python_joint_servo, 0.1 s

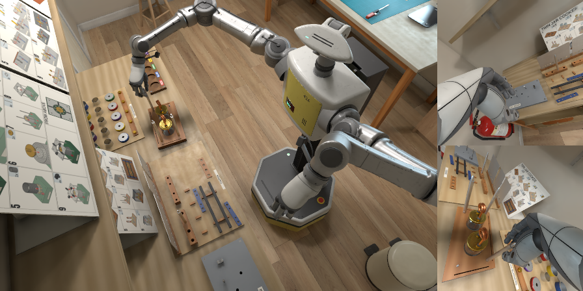R joints 79 84 -83 79 129 -55 -47, 671 -508 1032, 0 -1 -100, 67 74 -1, 18, tips 16 33 135, 25 67 136, 7 67 135, -11 43 71. L joints 46 115 -7 144 100 -82 75, 426 360 1255, 0 0 -100, -96 -26 0, 35, tips 14 -25 134, 26 -77 136, 7 -77 135, -11 -43 71. Torso joints 724. Base. Camera 660 554 2061, -15 -50 -85, -90 42 -8
right.servo_j([1.382, 1.460, -1.447, 1.371, 2.252, -0.960, -0.828])
right.gripper.move(0.018)
right.move_thumb(0.016, 0.033, 0.135)
right.move_index(0.025, 0.067, 0.136)
right.move_middle(0.007, 0.067, 0.135)
right.move_ring(-0.011, 0.043, 0.071)
left.servo_j([0.801, 2.000, -0.125, 2.512, 1.739, -1.429, 1.307])
left.gripper.move(0.035)
left.move_thumb(0.014, -0.025, 0.134)
left.move_index(0.026, -0.077, 0.136)
left.move_middle(0.007, -0.077, 0.135)
left.move_ring(-0.011, -0.043, 0.071)
torso.move(0.724)
base.move(0.000, 0.000, 0.000)

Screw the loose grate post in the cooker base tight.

right.servo_j([1.341, 1.283, -1.300, 1.020, 2.341, -1.395, -1.338])
right.gripper.move(0.017)
left.servo_j([0.801, 2.000, -0.126, 2.511, 1.738, -1.429, 1.306])
left.move_index(0.026, -0.076, 0.136)
